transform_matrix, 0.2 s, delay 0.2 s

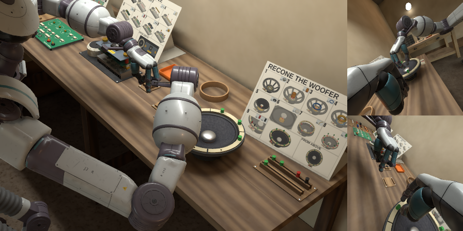R 693 4 173, 4 8 -100, 48 87 9, 14, tips 21 43 152, 33 75 154, 8 81 154. L 606 164 169, 11 -32 -94, -57 76 -32, 0, tips 29 -54 100, 26 -59 153, 8 -55 93. Base. Camera 215 -1285 1172, 26 75 -60, 95 -30 3
right matrix: -0.876 0.481 0.038 0.693 0.482 0.872 0.078 0.004 0.005 0.087 -0.996 0.173; gripper: 0.014; thumb: 0.021 0.043 0.152; index: 0.033 0.075 0.154; middle: 0.008 0.081 0.154
left matrix: -0.815 -0.569 0.106 0.606 -0.570 0.755 -0.324 0.164 0.104 -0.325 -0.940 0.169; gripper: 0.000; thumb: 0.029 -0.054 0.100; index: 0.026 -0.059 0.153; middle: 0.008 -0.055 0.093
base: 0.000 0.000 0.000

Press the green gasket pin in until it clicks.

right matrix: -0.774 0.631 0.044 0.772 0.633 0.771 0.067 -0.061 0.009 0.080 -0.997 0.173; gripper: 0.018; thumb: 0.021 0.039 0.153; index: 0.033 0.076 0.154; middle: 0.009 0.077 0.154
left matrix: -0.815 -0.569 0.108 0.660 -0.570 0.755 -0.323 0.075 0.102 -0.325 -0.940 0.167; thumb: 0.030 -0.055 0.100; index: 0.026 -0.060 0.153; middle: 0.008 -0.054 0.093
